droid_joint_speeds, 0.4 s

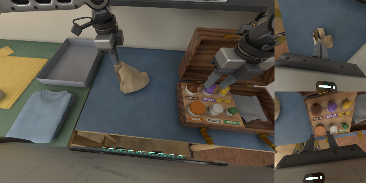R joints 70 62 -61 129 -90 105 62, 335 -233 204, 0 0 -100, 4 -100 0, 41. L joints 100 38 -99 105 99 -82 -24, 427 119 194, -1 -7 -100, 100 -1 -1, 2. Torso joints 428. Base. Head 5 58. Camera 109 6 486, 53 5 -85, 9 -100 0

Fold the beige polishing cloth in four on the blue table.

[0.00, 0.00, 0.00, 0.00, 0.00, 0.00, 0.00, 0.63, -0.09, 0.20, -0.06, 0.15, -0.12, 0.08, -0.05, 0.95, 0.000, 0.000, 0.000, 0.000, 0.00, 0.00]
